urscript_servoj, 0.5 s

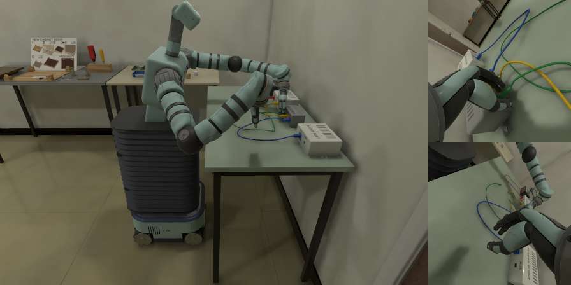R joints 32 65 16 108 148 -127 -4, 446 -349 940, 10 -1 -100, 14 99 0, 26, tips 13 20 105, 20 58 105, 5 59 106. L joints 96 27 -70 45 139 -79 -44, 646 1 844, 5 0 -100, 9 100 0, 27, tips 13 -20 105, 20 -60 105, 5 -59 105. Torso joints 152. Base. Camera 270 -1211 1343, 1 87 -50, 100 -1 0
servoj([0.5592, 1.1370, 0.2872, 1.8893, 2.5800, -2.2084, -0.0730]) # right
rq_move(174) # right
set_thumb([0.013, 0.020, 0.105]) # right
set_index([0.020, 0.058, 0.105]) # right
set_middle([0.005, 0.059, 0.106]) # right
servoj([1.6684, 0.4738, -1.2159, 0.7815, 2.4206, -1.3852, -0.7739]) # left
rq_move(171) # left
set_thumb([0.013, -0.020, 0.105]) # left
set_index([0.020, -0.060, 0.105]) # left
set_middle([0.005, -0.059, 0.105]) # left
set_torso([0.152])
set_base([0.000, 0.000, 0.0000])

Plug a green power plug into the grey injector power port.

servoj([0.5595, 1.1364, 0.2868, 1.8883, 2.5796, -2.2087, -0.0736]) # right
rq_move(173) # right
servoj([1.7402, 0.6420, -1.2019, 1.1014, 2.4183, -1.3950, -0.5418]) # left
set_index([0.020, -0.059, 0.105]) # left
set_middle([0.006, -0.060, 0.105]) # left
set_base([0.000, 0.000, -0.0003])
